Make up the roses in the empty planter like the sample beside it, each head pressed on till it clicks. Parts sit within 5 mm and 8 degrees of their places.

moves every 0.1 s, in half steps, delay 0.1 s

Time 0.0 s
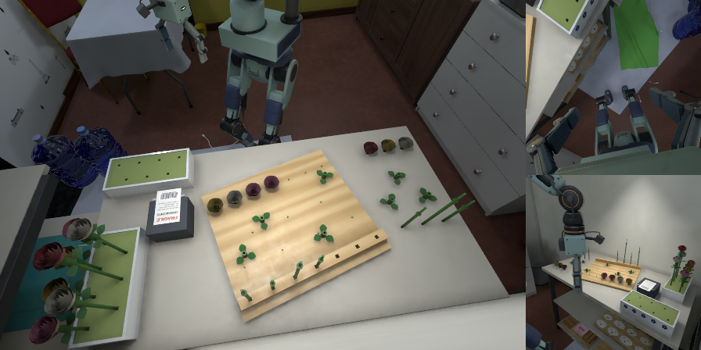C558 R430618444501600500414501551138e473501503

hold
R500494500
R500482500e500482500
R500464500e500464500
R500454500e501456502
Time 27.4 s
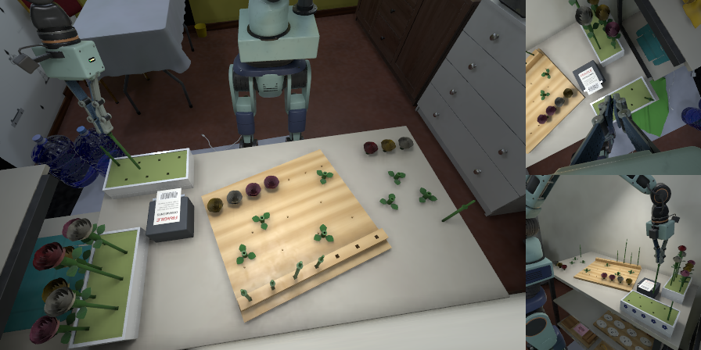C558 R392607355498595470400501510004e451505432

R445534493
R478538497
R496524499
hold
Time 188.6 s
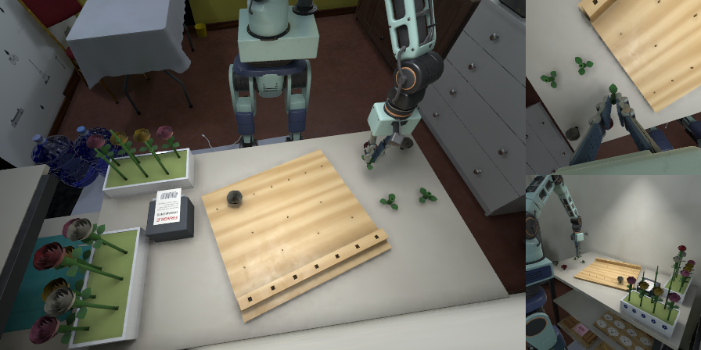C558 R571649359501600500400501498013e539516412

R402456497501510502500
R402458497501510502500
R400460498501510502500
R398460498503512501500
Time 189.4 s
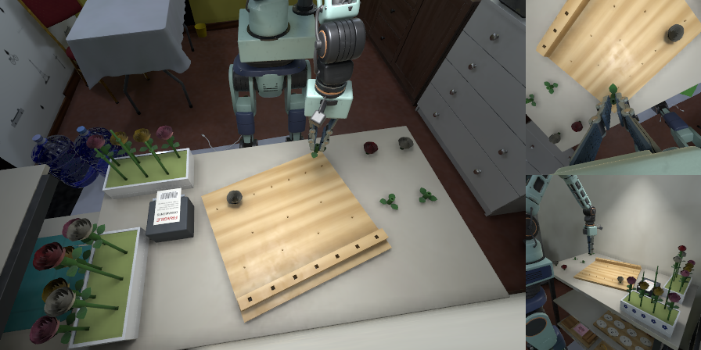C558 R525630358500600500401500515013e513498421

R399466496500510500500
R398466496501510502500
R398466496501510502500
R398466498501510502500
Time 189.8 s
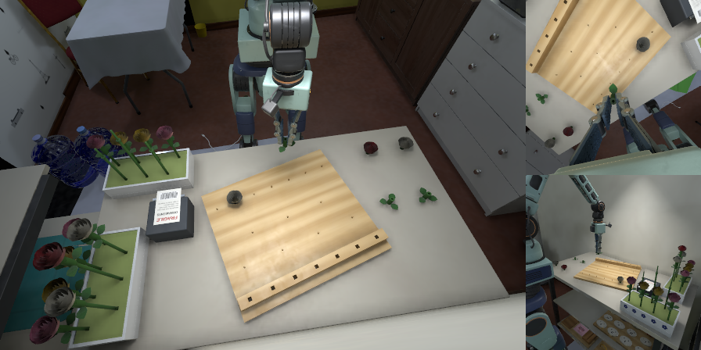C558 R506623357501600499402501522013e506496424

R398468498501512502500
R398470498501512502500
R398472496500510500500
R398472496500510500500
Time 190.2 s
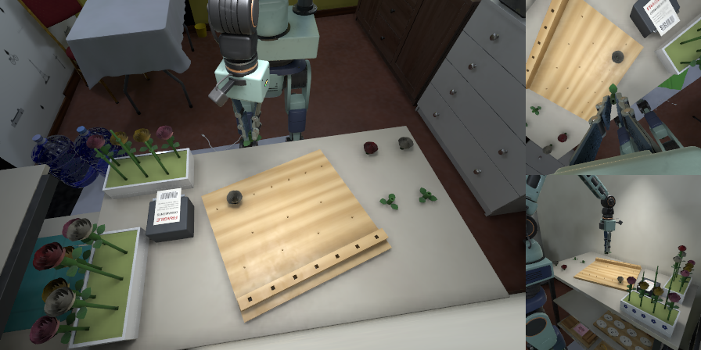C558 R483616357500600499405501530013e499494426

R396472499501510502500e477504493
R396474499501510502500e477508489
R398474498500510500500
R396476497500512500500
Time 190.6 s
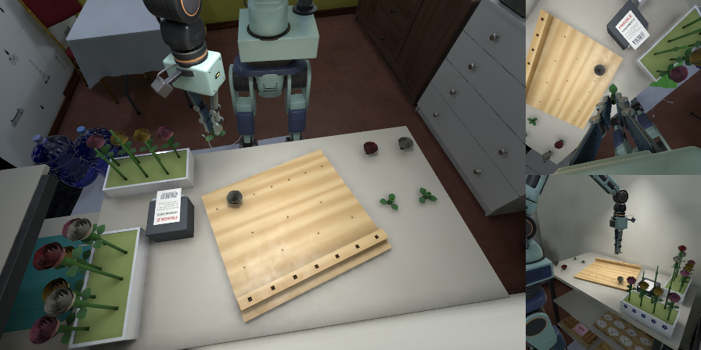C558 R461610356501600499407501537013e492495424

R396476497501512502500
R398478498501510502500
R396480499498510501500
R392482498498510501500
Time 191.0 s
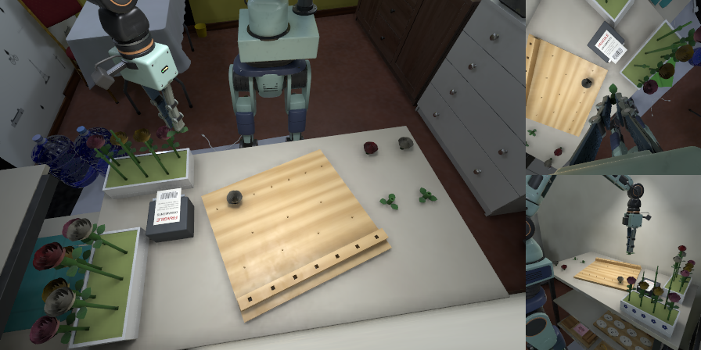C558 R438604356501600500411501545013e484498420

R394482498501510502500
R398484496501510502500
R396488497498510501500
R390492499498510501500
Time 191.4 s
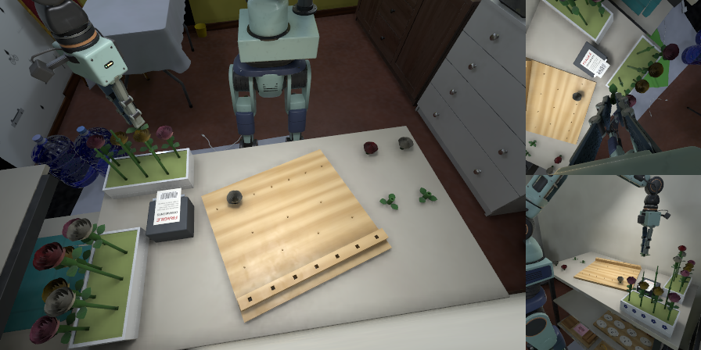C558 R412600355501600499415501552013e469508414

R394498498500508500500
R396508497501506502500
R398520498499504503500
R415538499
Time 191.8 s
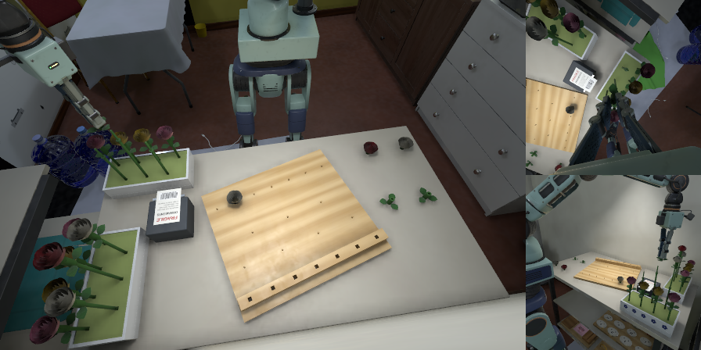C558 R388600354501600500418501557013e453522409

R436552498498502501500
R465554497
R489546497
R499524498
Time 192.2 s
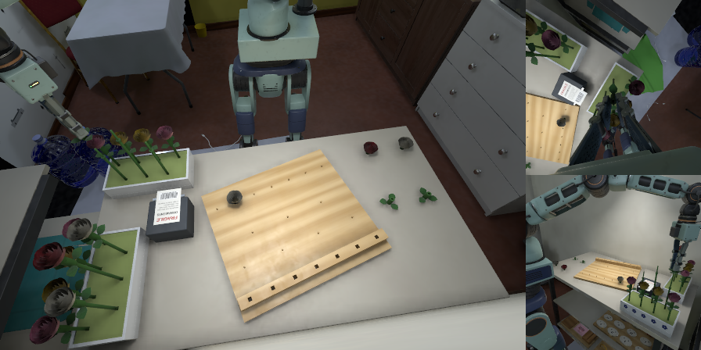C558 R377609354501600499418501558013e445532408

R502506499
R500500500
hold
R500502500
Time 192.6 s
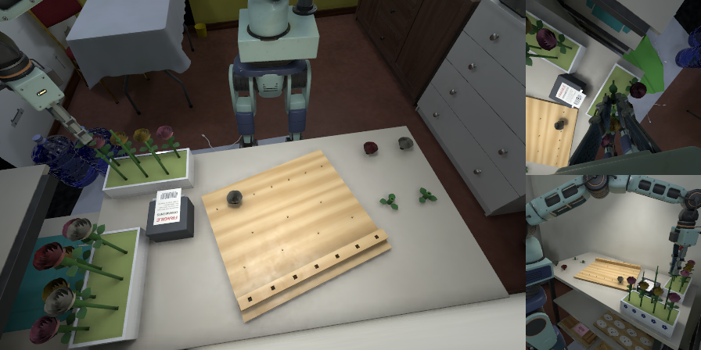C558 R377613354500600499418501558013e445532407

R501512502
R501522502
R500524500
R500520500
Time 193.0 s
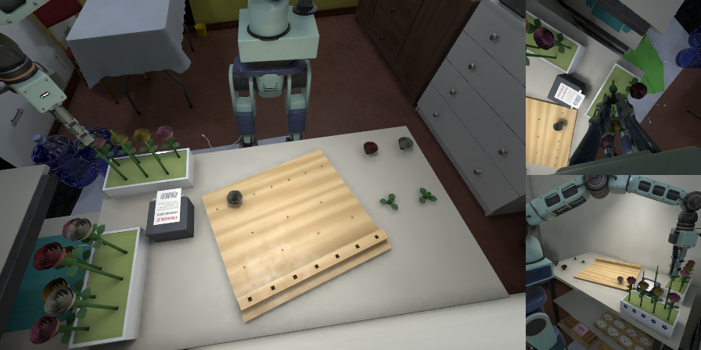C558 R377615354500600499418501558013e445532407

R500516500
R500512500
R500508500
hold
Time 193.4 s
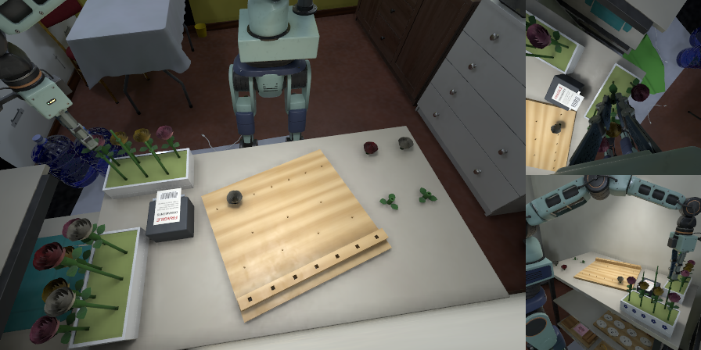C558 R377619354500600499418501558013e445533407

hold
hold
R500514500
R500528500
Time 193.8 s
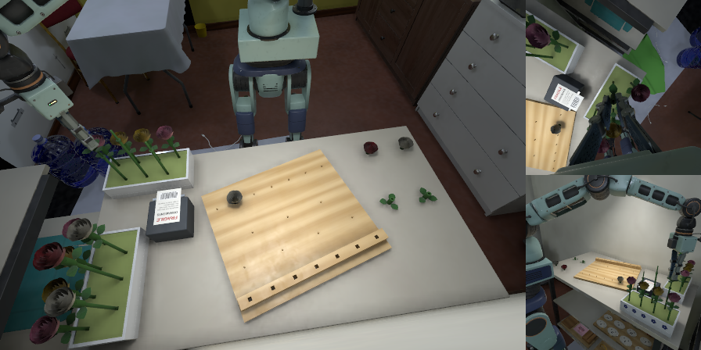C558 R377620354500600499418501558013e445534406

R502532499
R499528498
R499522498
R500514500
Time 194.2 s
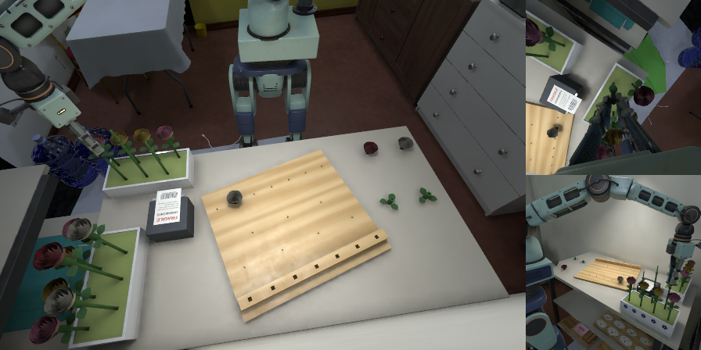C558 R377626354500600499418501558013e445535406

R500506500
hold
hold
hold
R501500502500500500511
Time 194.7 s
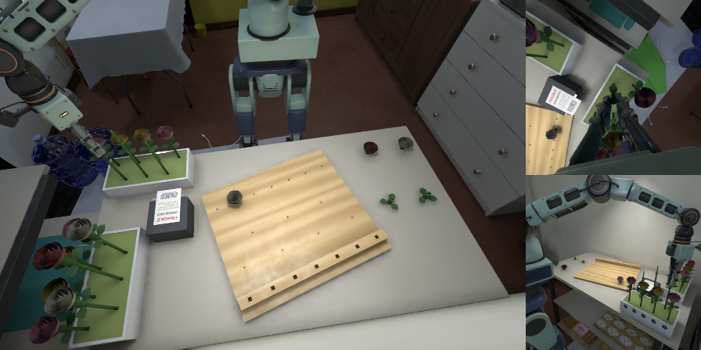C558 R377627354500600499418501558013e444536405

hold
hold
hold
R500486500
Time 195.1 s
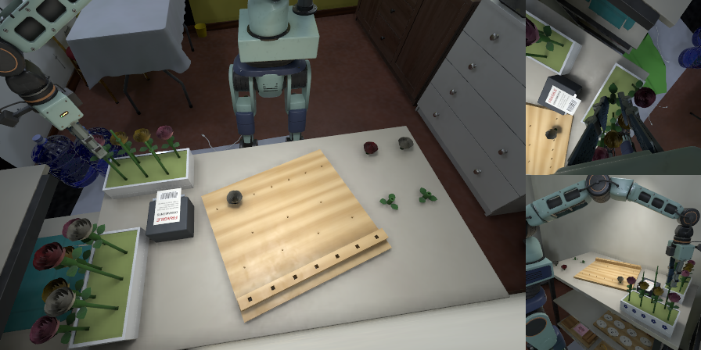C558 R377628354500600499418501558024e444536406

R500464500
R513450487500500500538
R533454468
R556474447
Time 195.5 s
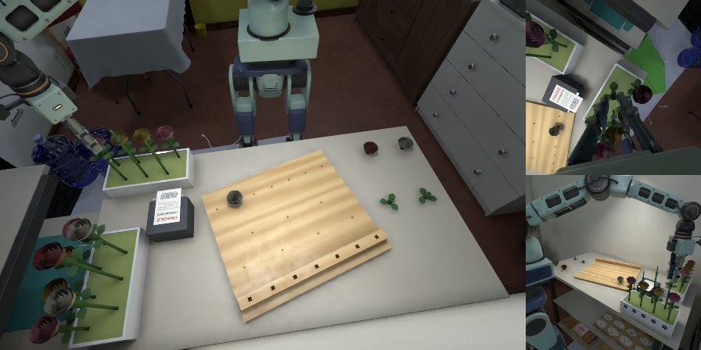C558 R378621353500600499418501558024e445534406

R571502440
R577522440500498500500
R582532443
R585534452e551496470
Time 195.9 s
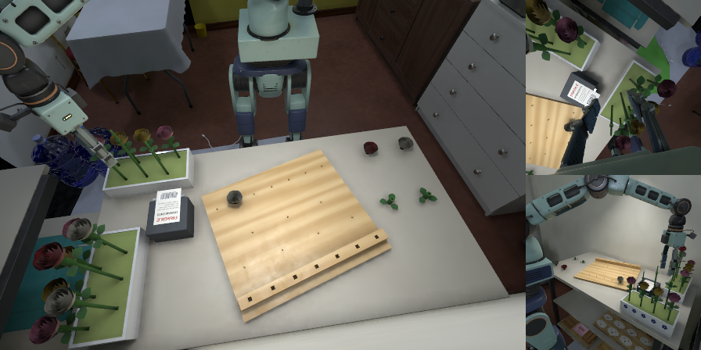C558 R392620341500600499418501557062e454532401

R589536457500498500500
R592536465
R592536473
R594534479500498500500
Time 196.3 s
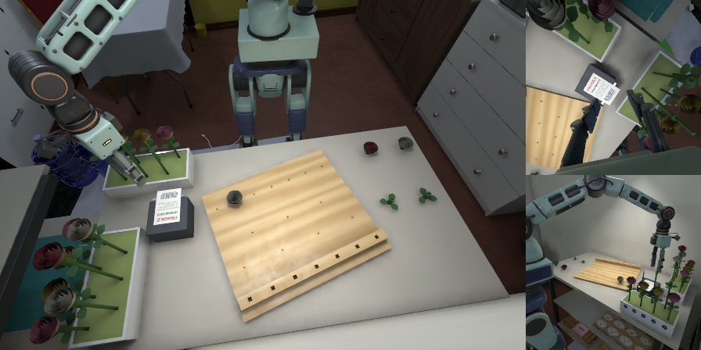C558 R411628332500600499418501557062e465530396

R596536485
R597536493
R597536501499498498500
R596534508
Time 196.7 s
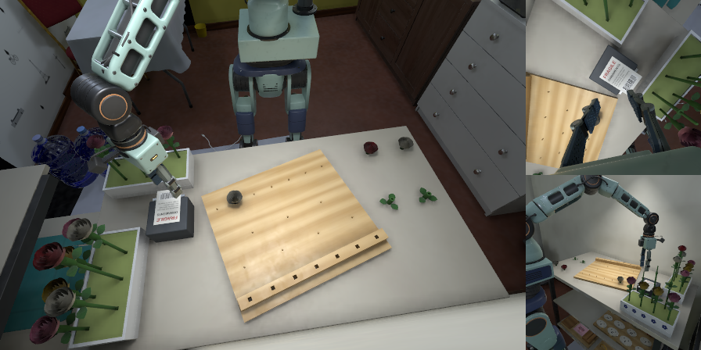C558 R432636329500600499417500556062e477527394

R594534515
R596538521502498499500
R591540526
R581544528
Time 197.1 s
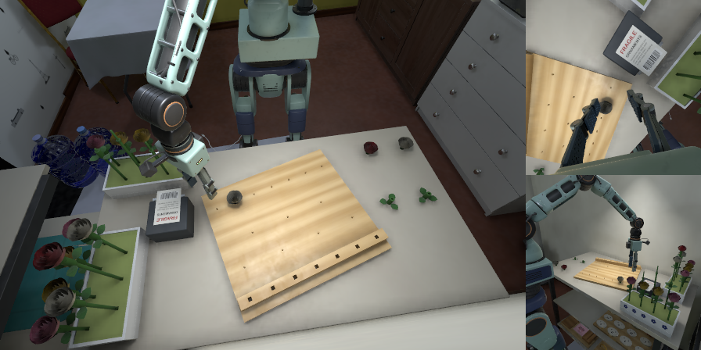C558 R456645333500600499416500555062e490522394

R568552526
R547556520
R522550509
R505534503
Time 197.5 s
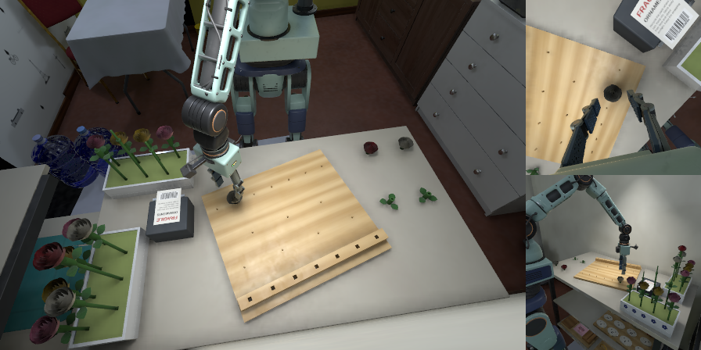C558 R469656338500600500416500555062e494524392

hold
hold
hold
hold
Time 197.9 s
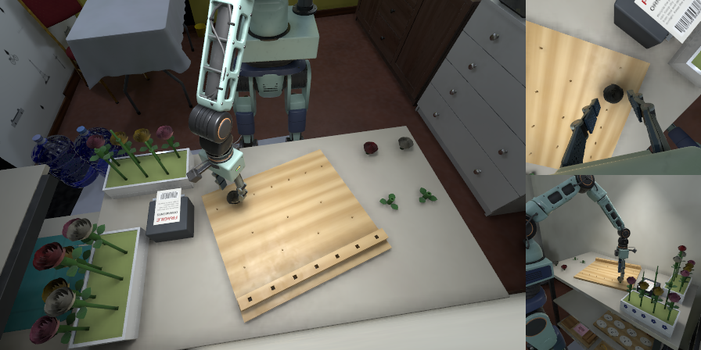C558 R469659338500600500416500555062e494525392

R499528498
R499552498
R500552500
R500538500
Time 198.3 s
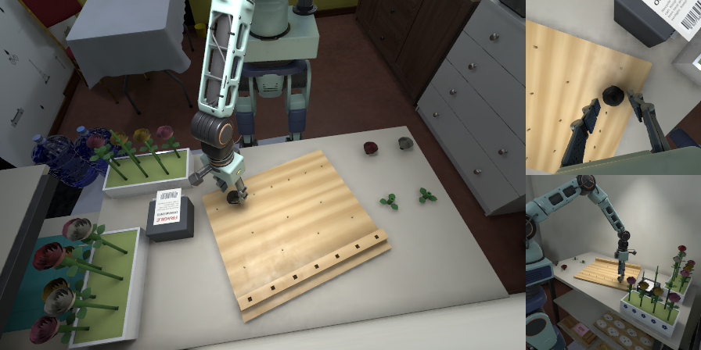C558 R469665338500600500416500555062e493529389

R500524500
R500514500
R500506500
hold
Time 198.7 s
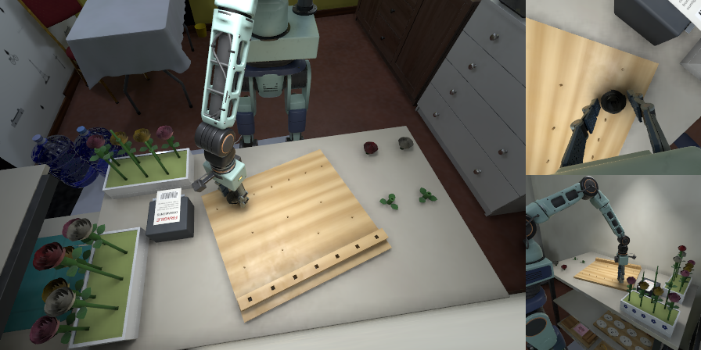C558 R468671338500600500416500555062e492533387

hold
hold
R500498500500500500481
hold
R500500500
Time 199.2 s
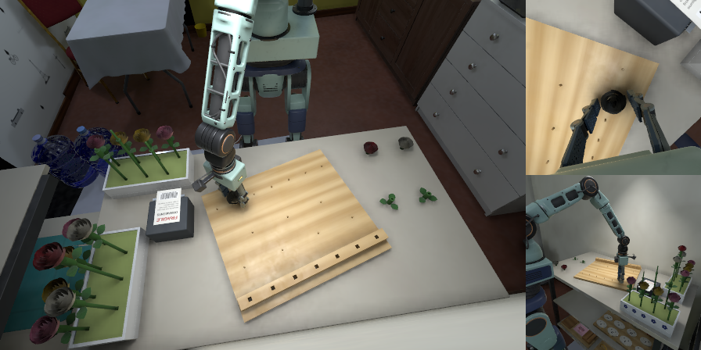C558 R468671338500600500416500555059e492533387

hold
hold
hold
R500488500
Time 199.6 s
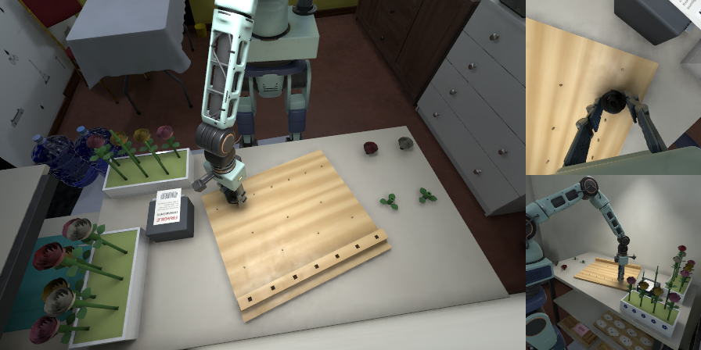C558 R468671338500600500416500555048e492533387

R498466501
R486442503
R468426506e498456526
R454416507
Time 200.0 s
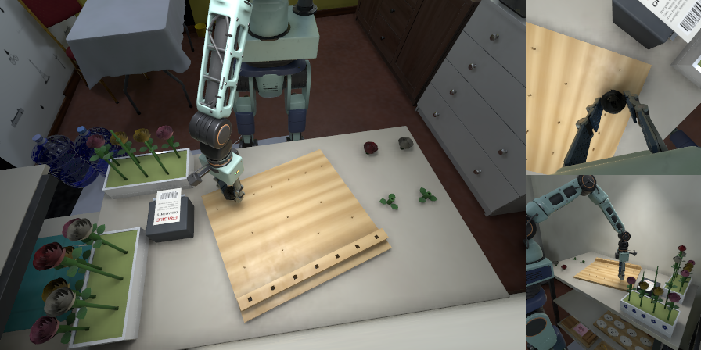C558 R465660338500600499416500555048e492526391

R446416508
R436418511
R432422512
R430424513
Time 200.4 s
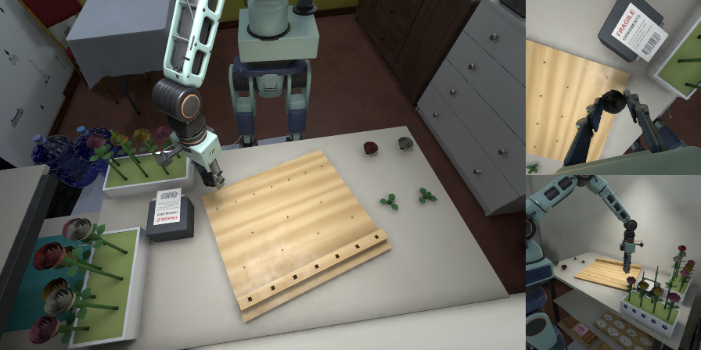C558 R454644340500600499416501555048e489519397

R430428513
R426432512501498502500
R424432513
R423434515
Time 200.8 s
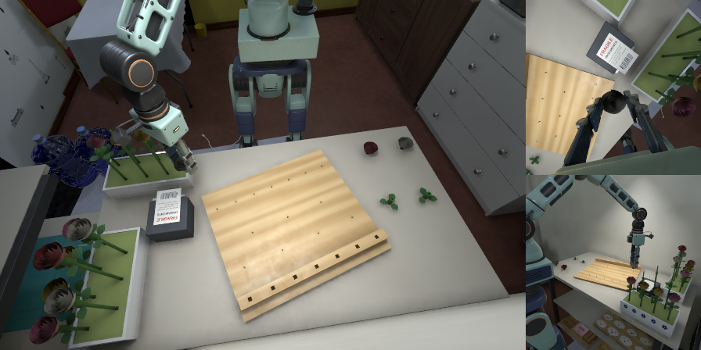C558 R436626343500600499416500554048e481512404

R423436515
R420438514
R418442513
R417446515
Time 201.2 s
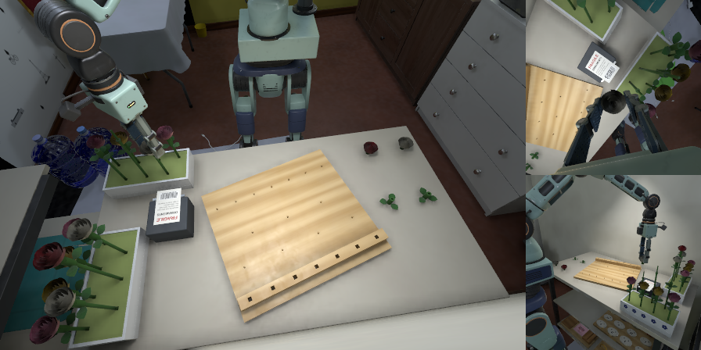C558 R419612346500600499416500554048e473511407

R415446516500498500500
R412448515
R410454515
R408460516
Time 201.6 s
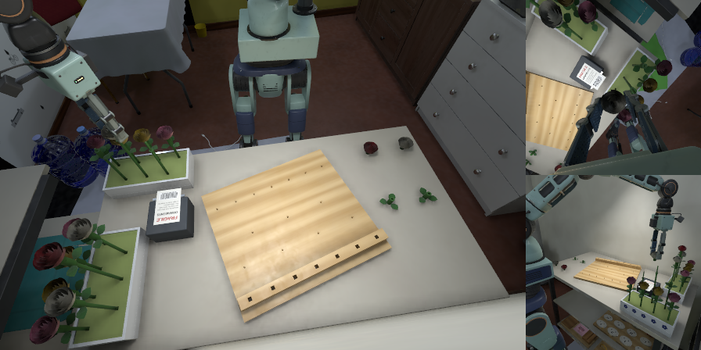C558 R402602349500600499415501553048e465514408

R406468517
R409484518500500500500
R420508514
R442528509
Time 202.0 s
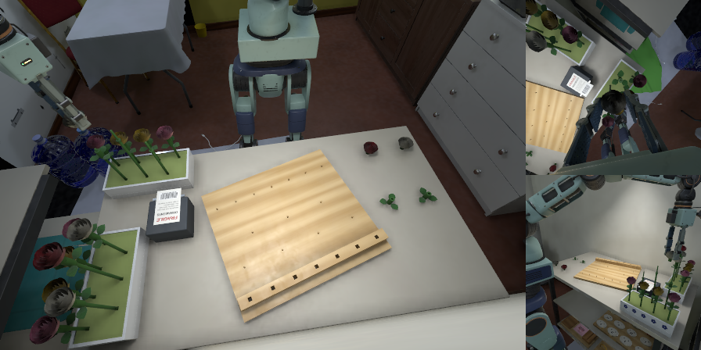C558 R382596353501600500415501553048e451524409

R473540503
R494532500
hold
R500502500
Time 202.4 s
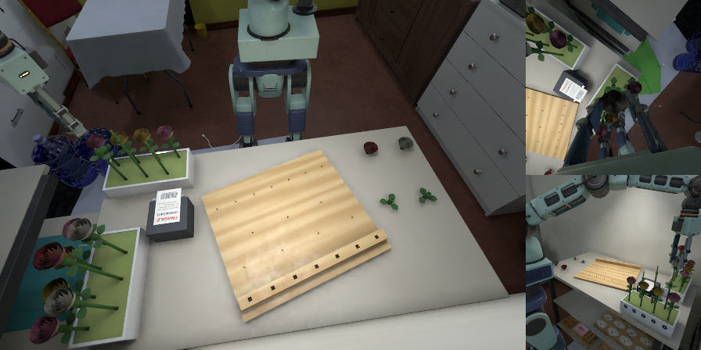C558 R377603353500600500415501553048e445531408

hold
hold
R500536500
R500566500
R500568500
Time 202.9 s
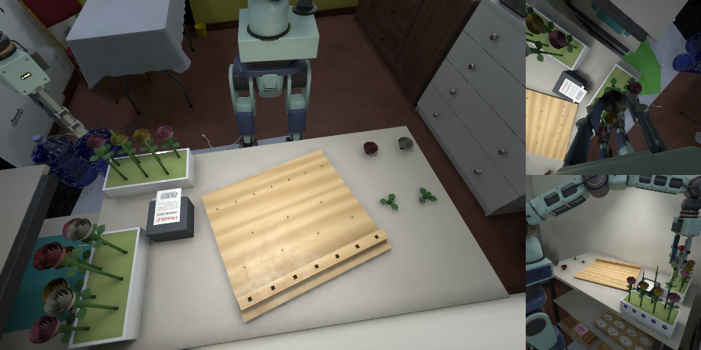C558 R377605354500600499415501553048e445532408

R500544500
R500526500
R500520500
R500516500
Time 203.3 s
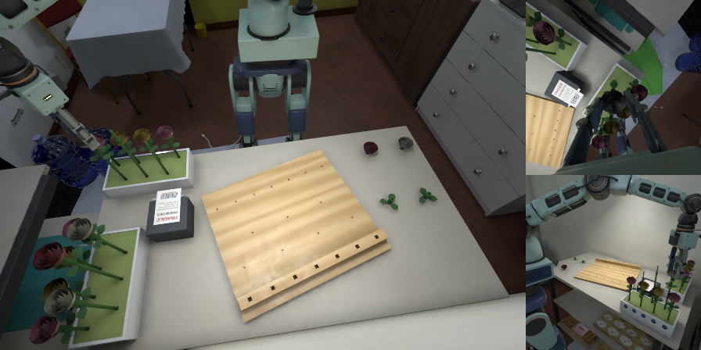C558 R377617354500600500415501553048e445534407

R500514500
hold
hold
R501510502
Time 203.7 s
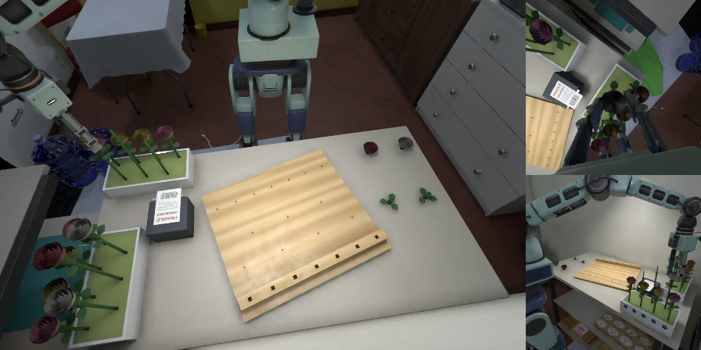C558 R377619353500600499415500553048e445534406

R501512502
R500518500
R500522500
R500522500
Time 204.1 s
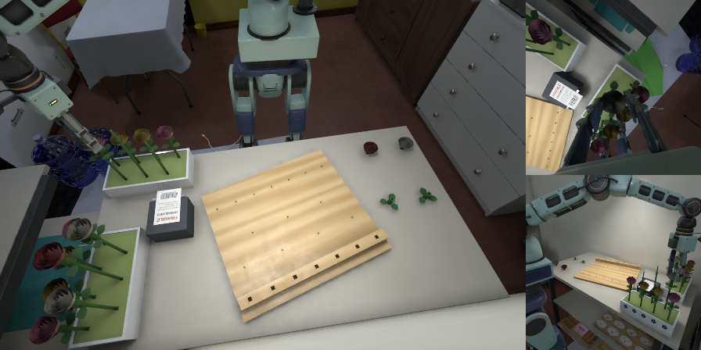C558 R376620354500600499415500553048e445534406

hold
hold
R500506500
R501500502502500499512
hold
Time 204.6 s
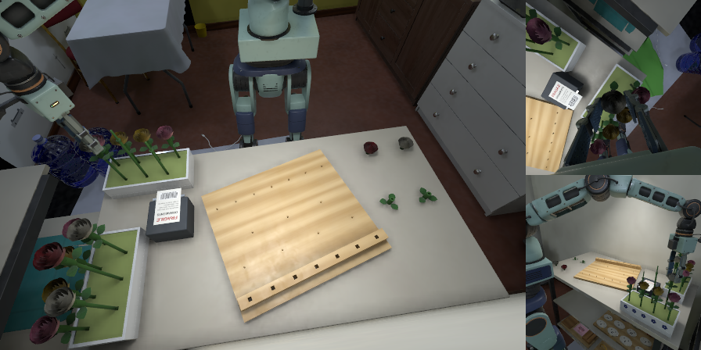C558 R376620354500600499415500553048e445535406

R500500500500500500500
hold
R500494500
R500474500
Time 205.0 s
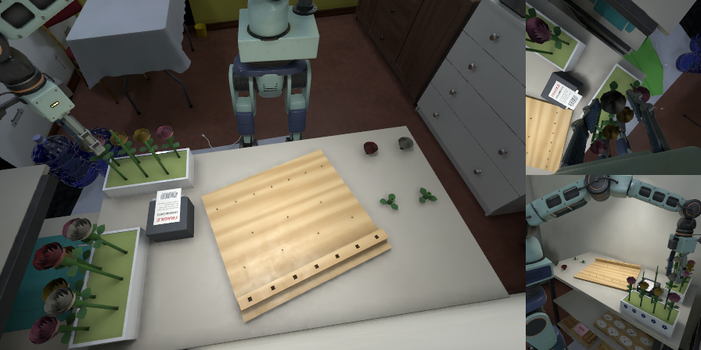C558 R377620354500600500415500553060e445535406

R504450499500500500470
R524436490
R551440481500498500500e540460495
R579458471500496500500e558452489
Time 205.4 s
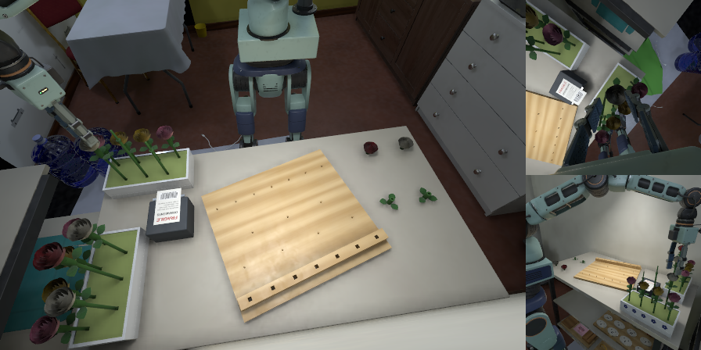C558 R380610352500600499415500553046e447531407

R594480466500494500500
R602494464502490499500
R604500465502488499500
R602504466500486500500
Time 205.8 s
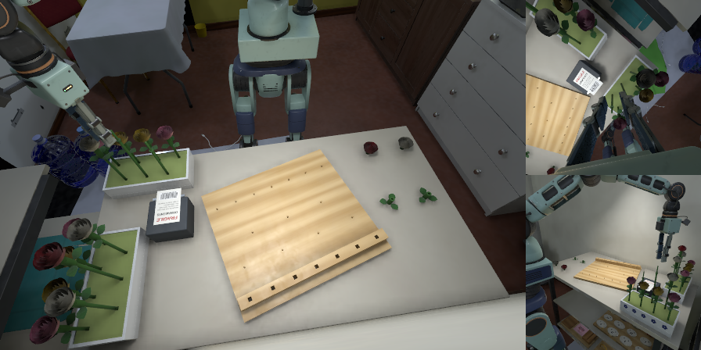C558 R401606345500600500412500547030e460520405

R602506470500484500500
R604510471499482498500
R604512471499480498500
R605514473502480499500
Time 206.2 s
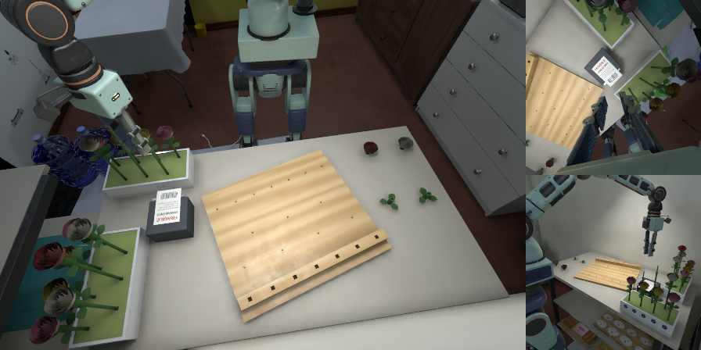C558 R426608338500600499406500534030e476512406

R604514476502482499500
R606516477499480498500
R603516480500480500500
R604518482500482500500
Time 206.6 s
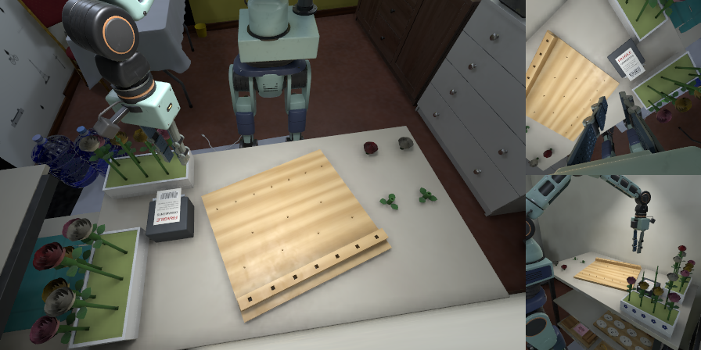C558 R446611334500600500402500522030e483510406

R604520484500482500500
R607522485499480498500
R607522485499480498500
R604522488500482500500e544504494
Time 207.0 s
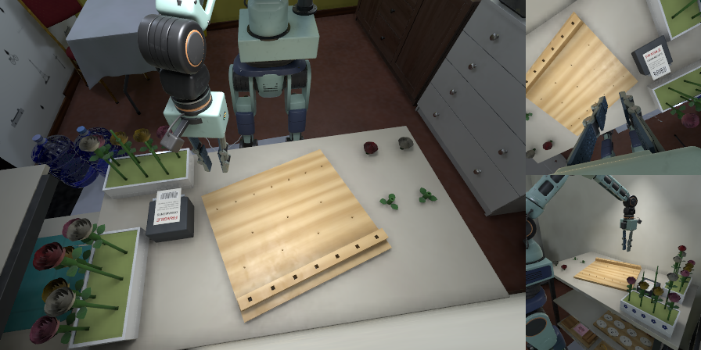C558 R470615330500600499400500507030e492508406

R606524490500482500500e546506493
R605526492500482500500e542506492
R606528494499480498500e540508493
R604528495499480498500
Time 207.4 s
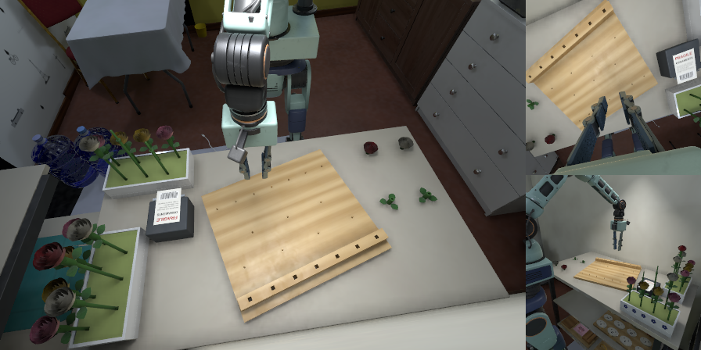C558 R496622328500600500400500491030e504510405

R602528497500482500500
R606528496500480500500
R603530499500480500500
R604532501499482498500
